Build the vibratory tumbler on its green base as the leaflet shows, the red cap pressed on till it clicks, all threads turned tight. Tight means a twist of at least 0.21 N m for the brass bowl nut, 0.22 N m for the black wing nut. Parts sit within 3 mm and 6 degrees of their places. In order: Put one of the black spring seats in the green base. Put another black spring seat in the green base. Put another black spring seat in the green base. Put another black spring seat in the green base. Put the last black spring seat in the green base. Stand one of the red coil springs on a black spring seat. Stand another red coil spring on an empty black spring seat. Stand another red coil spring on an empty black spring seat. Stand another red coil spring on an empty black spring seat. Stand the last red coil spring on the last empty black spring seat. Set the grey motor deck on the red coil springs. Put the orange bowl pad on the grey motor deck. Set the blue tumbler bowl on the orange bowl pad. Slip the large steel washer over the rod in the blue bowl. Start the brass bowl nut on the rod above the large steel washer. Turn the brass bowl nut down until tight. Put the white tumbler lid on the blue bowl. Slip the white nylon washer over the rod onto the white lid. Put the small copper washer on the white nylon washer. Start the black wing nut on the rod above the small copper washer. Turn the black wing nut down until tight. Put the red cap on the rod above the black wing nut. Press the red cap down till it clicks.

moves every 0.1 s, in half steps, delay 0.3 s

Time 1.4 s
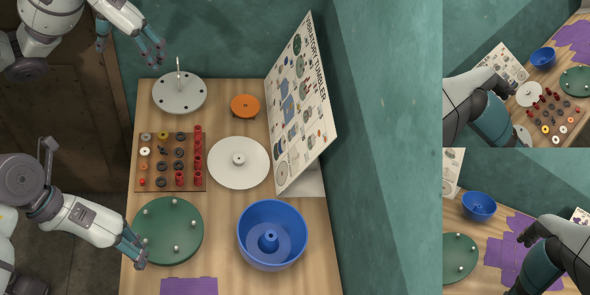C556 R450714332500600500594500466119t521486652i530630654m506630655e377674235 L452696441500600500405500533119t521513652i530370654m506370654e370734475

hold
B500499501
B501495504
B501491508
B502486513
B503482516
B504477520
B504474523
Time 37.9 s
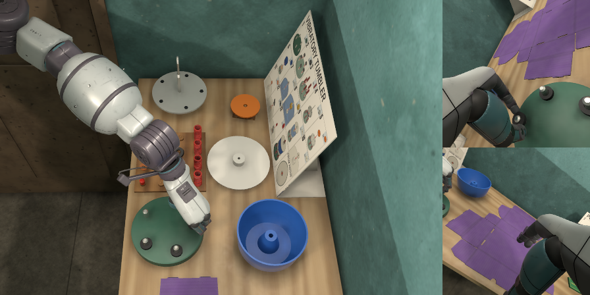C556 R447726273500600500600500507119t521486652i530630654m506630654e383727176 L491765366510599509433500574012t522465653i524421655m509444578e383679447

hold
Lt502488497i501511497
Lt502491498i501508498
Lt500497499i500503499
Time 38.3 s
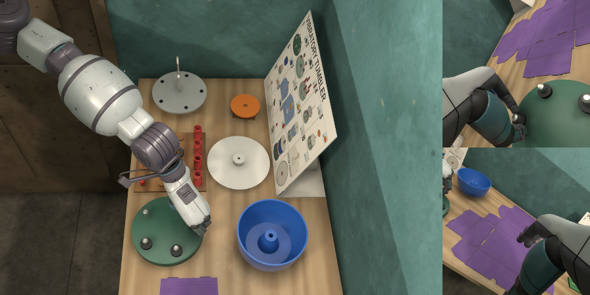C556 R447726273500600500600500507119t521486652i530630654m506630654e383726176 L491766366510599509433501574012t522465653i524421655m509444578e383679447

Lt499500500i501500500
Lt499501500i500499500
hold
Lt500501500i500499500
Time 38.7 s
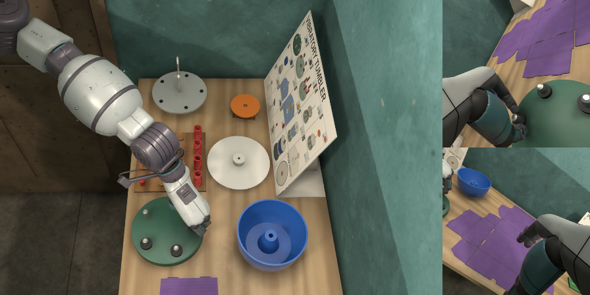C556 R447726273500600500600500507119t521486652i530630654m506630654e383726176 L491766366510599509433501574013t523466653i523420655m509444578e383679447

Lt500503500i500497500
Lt499506500i499492500m500501504
Li499492500m500502509
Lt499502500i498492500m500502509
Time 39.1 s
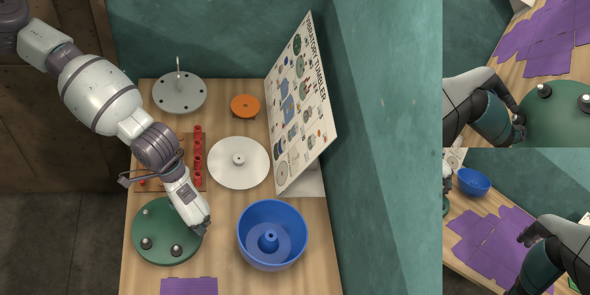C556 R447726273500600500600500507119t521486652i530630654m506630654e383726176 L491766366510599509433501574016t522468653i523419655m509444578e383679447

L501500498m500501509
L500490500i499500500m500500506
L500480500i500503500m500500503
L500472500m500499502
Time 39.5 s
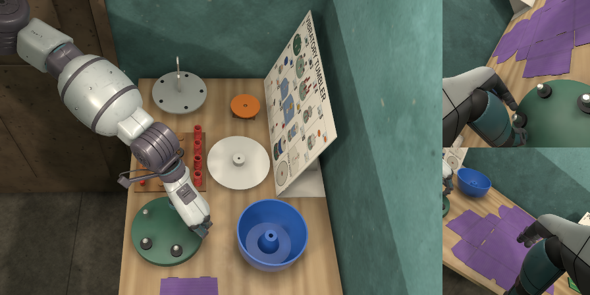C556 R447726273500600500600500507119t521486652i530630654m506630654e383726176 L491766366510599509433501574024t521472653i522410655m509446588e383679447

L500472500
L502476501i500501500
L502482501
L500490500
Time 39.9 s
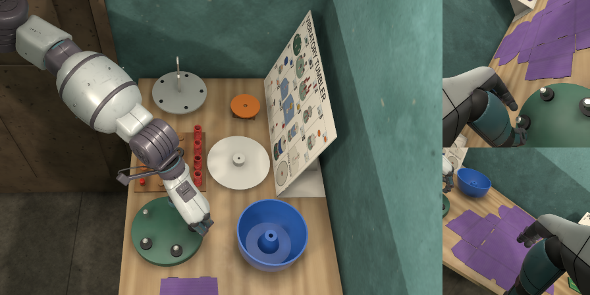C556 R447726273500600500600500507119t521486652i530630654m506630654e383726176 L491761366510599509433501574022t521471653i522412655m509446592e382677448

hold
hold
hold
L497492518t500499500i500501500
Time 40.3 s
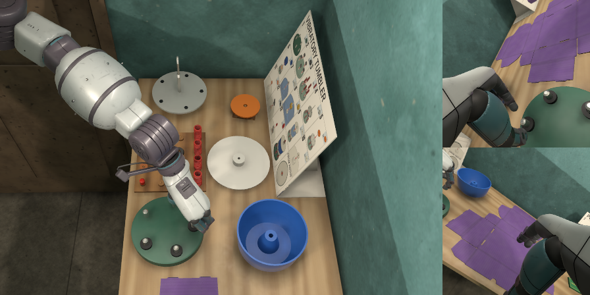C556 R447726273500600500600500507119t521486652i530630654m506630654e383726176 L491759366510599509433501574022t521472653i522412655m509445592e382676448

L490484541499500502500
L482480572497500503500
L478482594494500506500e449480537
L475484609494500506500e445480537
L474488611494500506500e443486535
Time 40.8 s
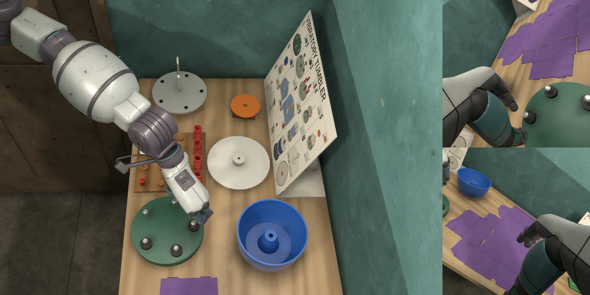C556 R447726273500600500600500507119t521486652i530630654m506630654e383726176 L489756374509599508433500575021t521471653i522413655m509445592e377674452

L474498611496500507500e447494530
L476504606496500507500e453498523
L480512592496500507500e464502516
L484524574496500505500e476506509
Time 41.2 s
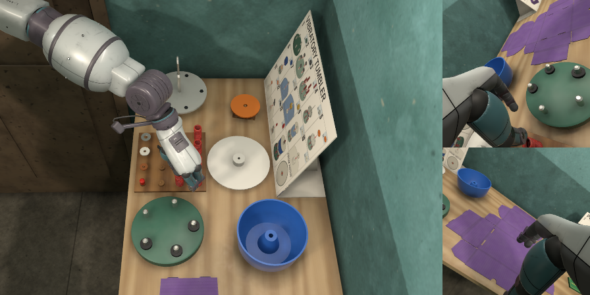C556 R447726273500600500600500507119t521486652i530630654m506630654e383727176 L483754397505600504433501575021t521471653i522413655m509445592e365671460

L489540543497500503500e491512501
L497546516
L500540500
L501528498
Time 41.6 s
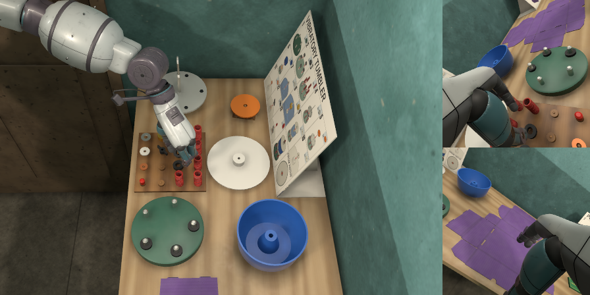C556 R447726273500600500600500507119t521486652i530630654m506630654e384727176 L479758413502600500433501575021t521471653i522413655m509445592e359673462

L500512500
hold
hold
hold
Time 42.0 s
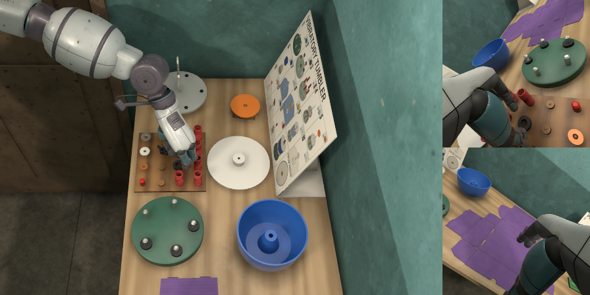C556 R447726273500600500600500507119t521486652i530630654m506630654e383727176 L480765413502600501433501575021t521471653i522413655m509445592e360675461

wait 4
L501498498
hold
hold
hold
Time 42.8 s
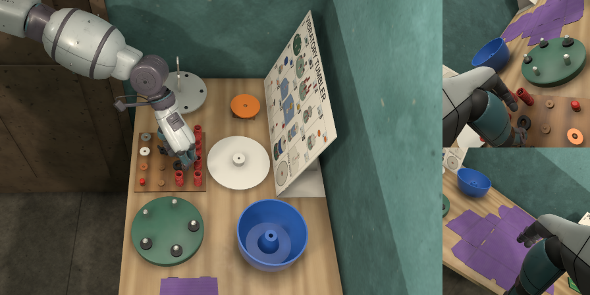C556 R447726273500600500600500507119t521486652i530630654m506630654e383727176 L480765413502600501433501575021t521471653i522413655m509445592e360675461

L499512502
L499522502
L499526502
L500522500
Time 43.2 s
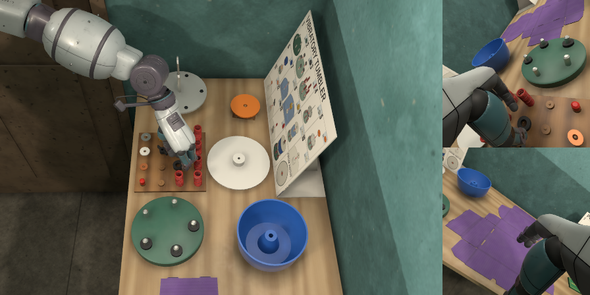C556 R447726273500600500600500507119t521486652i530630654m506630654e383727176 L480765413502600501433501575021t521471653i522413655m509445592e361675461

L500520500
L500514500
L500506500
hold
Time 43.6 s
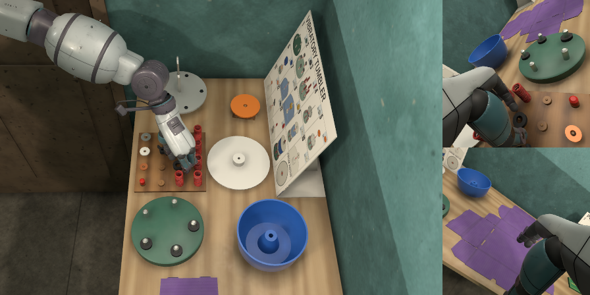C556 R447726273500600500600500507119t521486652i530630654m506630654e383727176 L479770413502600501433501575021t521471653i522413655m509445592e361678460

hold
Lt500496500i500504500
Lt500493500i501507500
Li501506500
L499504502t500495500i501507500
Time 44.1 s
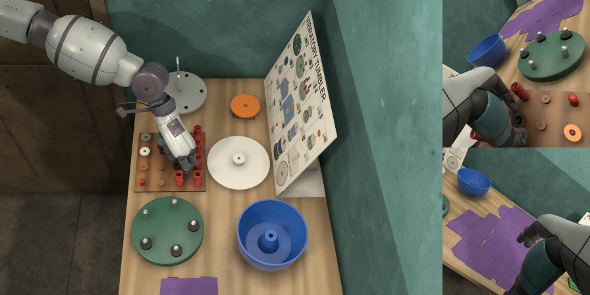C556 R447726273500600500600500507119t521486652i530630654m506630654e383727176 L480771413502600501433501575021t521471653i522413655m509445592e361678460

Lt500501500i501507500
Lt500498499i500504499
Lt500494498i501508497m500500498
Li501507498m500500496
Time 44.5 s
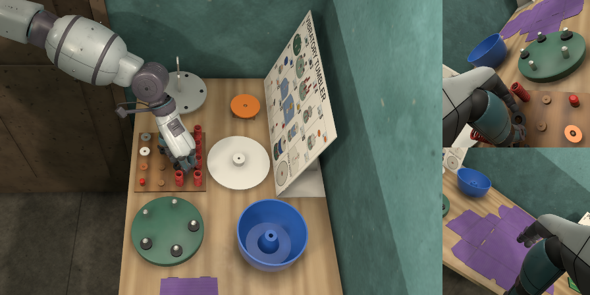C556 R447726273500600500600500507119t521486652i530630654m506630654e383727176 L480770413502600500433501575014t521466654i523417656m509445592e361678460

Lt501493499i501506499
Lm500500496
L500500500m500500497
L499494502
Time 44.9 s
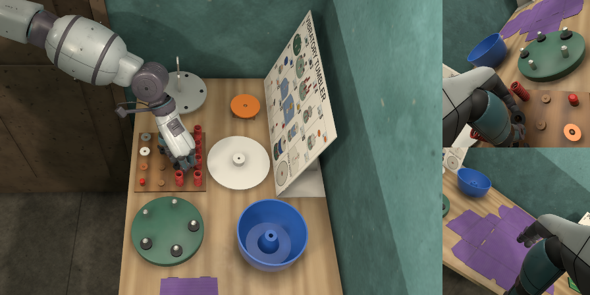C556 R447726273500600500600500507119t521486652i530630654m506630654e383727176 L480771413502600501433501575007t521462652i524423654m509445589e361678460

L499480502t500496499i500504499
L500472500m500500499
L500480500t500497499i500503499
Lt499504501i499496501m500501502
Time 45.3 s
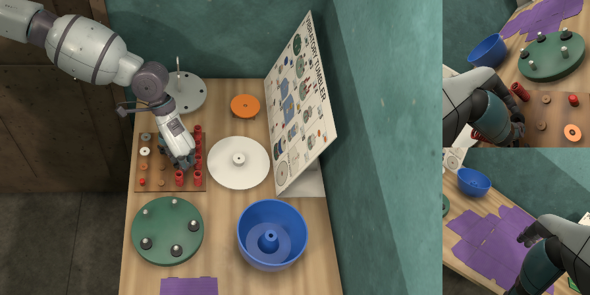C556 R447726273500600500600500507119t521486652i530630654m506630654e383727176 L479769413502600501433501575003t522459652i524425654m509445586e361677460

Li499496501m500501507
Lt500499500i500501500m500500505
L500500500t501492498i501508498m500500499
Lt501490497i501510497
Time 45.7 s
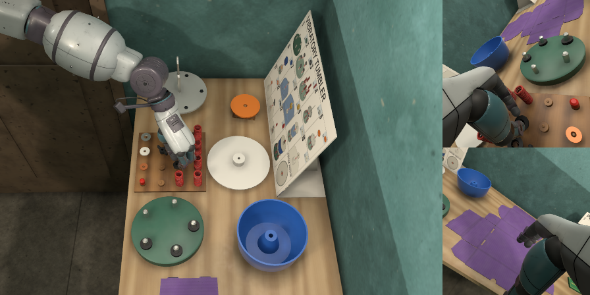C556 R447726273500600500600500507119t521486652i530630654m506630654e383727176 L479766413502600501433501575005t521460652i524424654m509446588e360676461

Lt499503501i499496501m500500503
Lt499504502i499496502m500500504
Lt500500501i500500501m500499500
L500498500t500503501i499497501m500500501
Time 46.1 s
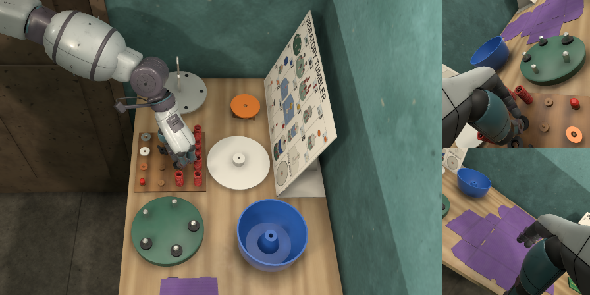C556 R447726273500600500600500507119t521486652i530630654m506630654e383727176 L479766413502600501433501575000t522453651i525431652m509446589e360676461

L500486500
L500472500i499495501
L500462500
L500460500
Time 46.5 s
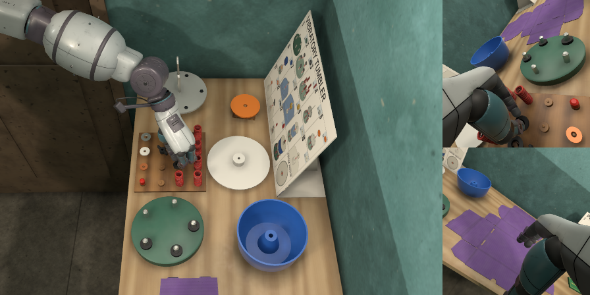C556 R447726273500600500600500507119t521486652i530630654m506630654e383727176 L479765413502600501433501575002t521458653i524425655m509446592e360676461

L500466500
L500476500
hold
hold
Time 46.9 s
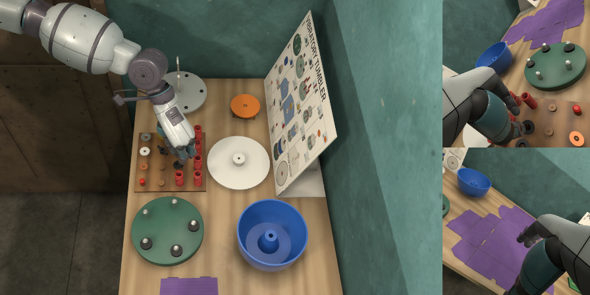C556 R447726273500600500600500507119t521486652i530630654m506630654e383727176 L479757413502600501433501575005t521460653i524424655m509446593e359673462

L500500500
hold
hold
Lt500506502i499492502
Lt499522503i498479503
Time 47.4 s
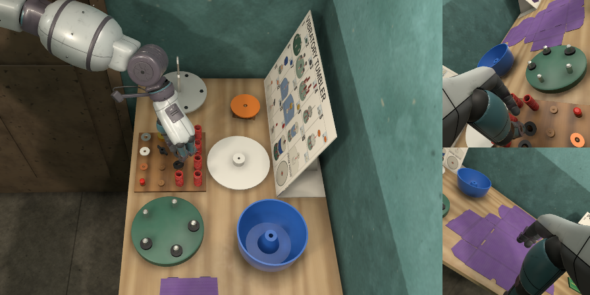C556 R447726273500600500600500507119t521486652i530630654m506630654e383727176 L479756413502600501433501575005t521460653i524424655m509446593e359673462

Lt500535502i498462501
Lt501545497i499466498
Lt501534496i500470495
Li501483496
Lt500508498i500487496
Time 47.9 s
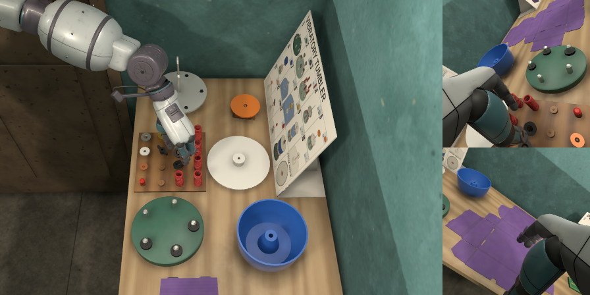C556 R447726273500600500600500507119t521486652i530630654m506630654e383727176 L479756413502600501433501575046t521486656i521394658m509446593e359673462

hold
hold
hold
hold
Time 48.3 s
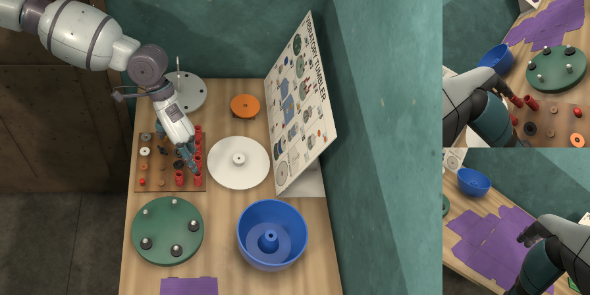C556 R447726273500600500600500507119t521486652i530630654m506630654e383727176 L479756413502600501433501575084t521513652i522372653m509446593e359673462

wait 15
L500502506504498495500t500494502i500505502
L499504510508494488500t500491501i500512502
L497506518512490481500t500488501i500514502
L497506522516488476500t500489500i500513500
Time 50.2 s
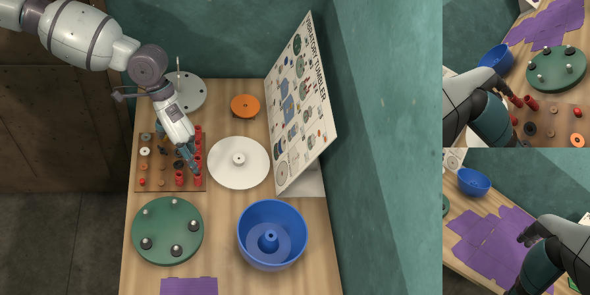C556 R447726273500600500600500507119t521486652i530630654m506630654e383727176 L480756414503600502433501574084t521513652i521371653m509446593e358673463

L497506524519488472500t500490500i500510500
L497508522520488470500t500489500i500510500
L498506520518490474500t500489500i500511495
L499506518517490478500t500490495i501511488e477496508
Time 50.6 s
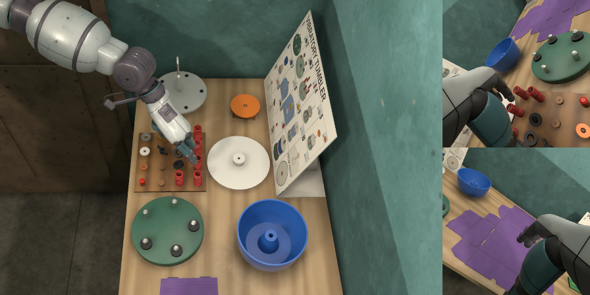C556 R447726273500600500600500507119t521486652i530630654m506630654e383727176 L480757419518597514427504569061t522499653i522389655m509446593e351671465

L500510515516492482500t501489488i502510484
L501510511511494485500t502490485i503509486
L500516506507496492500t502494487i502509492
L499516504t501494491i501504497
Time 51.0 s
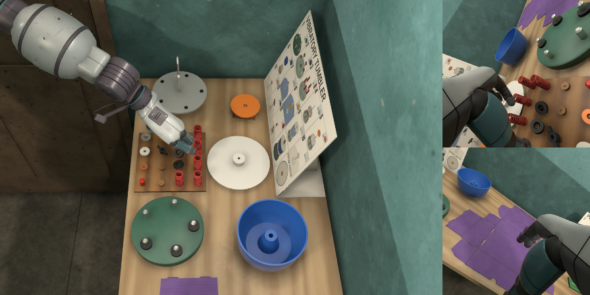C556 R447726273500600500600500507119t521486652i530630654m506630654e383727176 L480758423532591527424508564039t522484649i523404643m509446593e346671467

L499512502502500499500t500495495i500502499
Lt500496497i500502500
hold
Lt500498500i500501500
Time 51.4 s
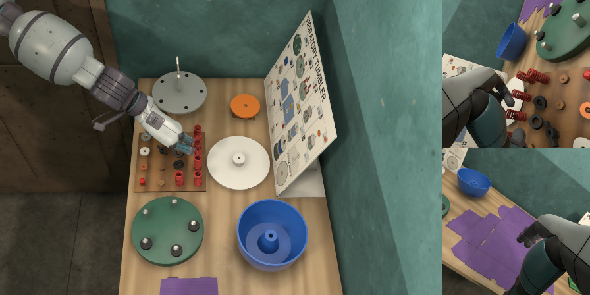C556 R447726273500600500600500507119t521486652i530630654m506630654e383727176 L480761425536588531423509563026t524475635i525411635m509446593e345673467

L500504500t500499500
L500514500t500498499i500502499m500500499
L500526500t500498500i500500499m499500500
L500534500i500499500
L501538498i500499500
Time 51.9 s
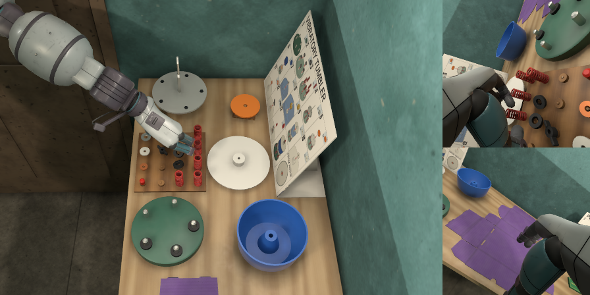C556 R447726273500600500600500507119t521486652i530630654m506630654e383727176 L480762424536588531423509563023t524473634i525413635m509446593e345673467

L501536498
L500528500
L499520502
L500516500
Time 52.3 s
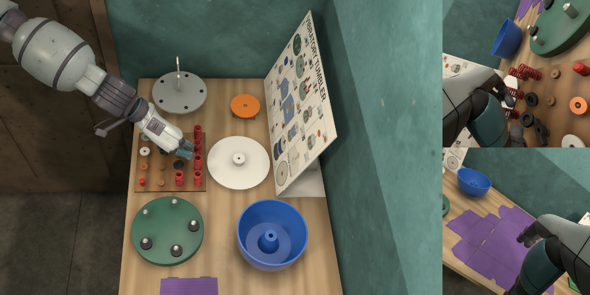C556 R447726273500600500600500507119t521486652i530630654m506630654e383727176 L480769424536588531423509563021t524471634i525413635m508446592e347677466

L500510500
Lt501501500
L499500502499500498500
hold
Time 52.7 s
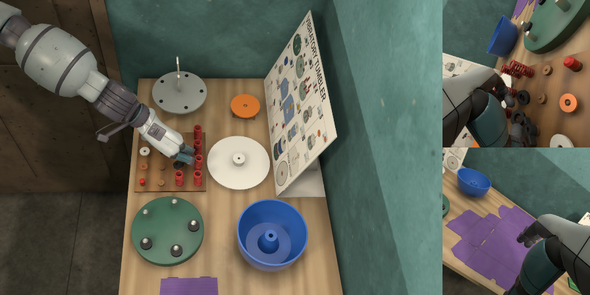C556 R447726273500600500600500507119t521486652i530630654m506630654e383727176 L480773424535588531423509563020t524470633i525413635m508446592e347679465

hold
hold
hold
hold
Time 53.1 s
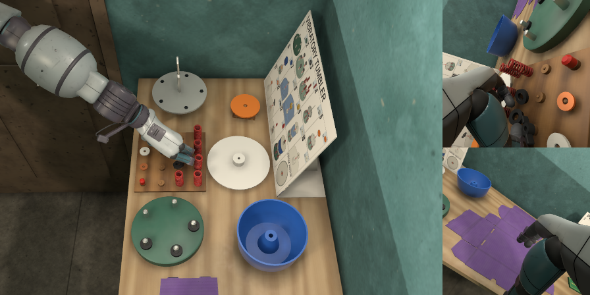C556 R447726273500600500600500507119t521486652i530630654m506630654e383727176 L480773424536588531423510563021t525470633i525413635m508446592e347679465

Lt499496500i500503501
Lt499495500i500504501
Li501505500
Li501505500
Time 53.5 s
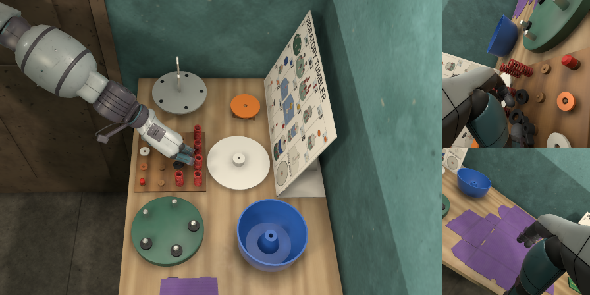C556 R447726273500600500600500507119t521486652i530630654m506630654e383727176 L480773424536588531423510563021t525471633i525413635m508446592e347679465

Li501505500
Lt500504500i500505500
Li500505500
Lt501501500i500501500
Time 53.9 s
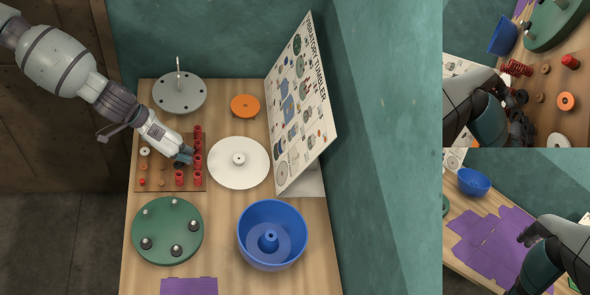C556 R447726273500600500600500507119t521486652i530630654m506630654e383727176 L480773424536588531423510563013t524466633i526419635m508446592e347679465

Lt500497499i500501499m501500499
L500502500t501495499i501502498m501500496
hold
Lt500497499i500503499m500500496
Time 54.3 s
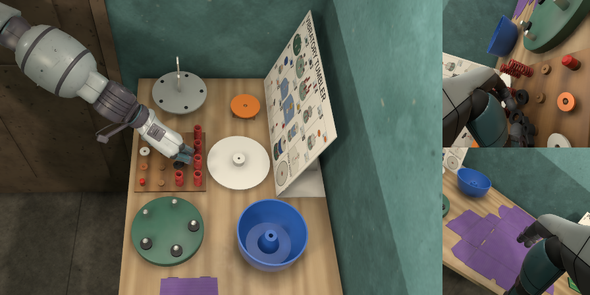C556 R447726273500600500600500507119t521486652i530630654m506630654e383727176 L480773424536588531423510563014t524469633i526422636m508446592e347679465

L500496500m500500496
L500492500m500500496
L500480500i501504499m500500496
L500462500m500500496
